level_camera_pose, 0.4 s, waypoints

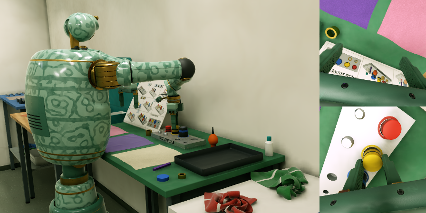R 54 423 1817, 1 100 0, 27 0 96, 35. L -185 332 1975, 1 100 0, -69 1 72, 110. Base. Camera 1336, -1 17 98, 100 5 0
R514606704501600500527500596035 L454583744501600500431501572110 B500500500

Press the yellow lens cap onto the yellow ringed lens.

R513608704501600500527500596026 L454583744500600500431500572110
